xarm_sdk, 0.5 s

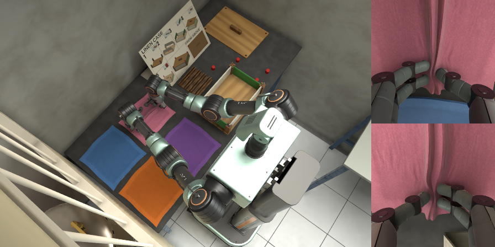R 627 -86 818, 2 0 -100, 100 1 2, 9, tips 0 -13 144, 12 13 145, -12 13 145. L 632 93 818, 2 0 -100, -100 -1 -2, 8, tips 0 12 143, 12 -13 145, -12 -13 145. Base. Camera 20 379 2368, 25 -28 -93, -78 -62 -2
right.set_servo_cartesian([626.8, -86.4, 818.0, 179.1, 0.0, 90.3])
right.set_gripper_position(61)
right.move_thumb(0.0, -13.0, 143.7)
right.move_index(11.5, 13.2, 144.9)
right.move_middle(-11.5, 13.2, 144.9)
left.set_servo_cartesian([632.3, 92.9, 817.6, -178.9, 0.0, -89.6])
left.set_gripper_position(53)
left.move_thumb(0.0, 12.1, 143.4)
left.move_index(11.5, -13.2, 144.9)
left.move_middle(-11.5, -12.6, 144.6)
base.move(0.0, 0.0, 0.0)

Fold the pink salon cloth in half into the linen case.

right.set_servo_cartesian([626.4, -86.3, 816.4, 179.2, 0.1, 90.3])
right.set_gripper_position(0)
right.move_thumb(0.0, 9.9, 132.0)
right.move_index(11.5, -4.9, 137.9)
right.move_middle(-11.5, -4.3, 138.1)
left.set_servo_cartesian([631.7, 93.4, 815.6, -179.1, 0.0, -89.6])
left.set_gripper_position(0)
left.move_thumb(0.0, -9.2, 132.9)
left.move_index(11.5, 5.6, 137.9)
left.move_middle(-11.5, 6.0, 137.6)
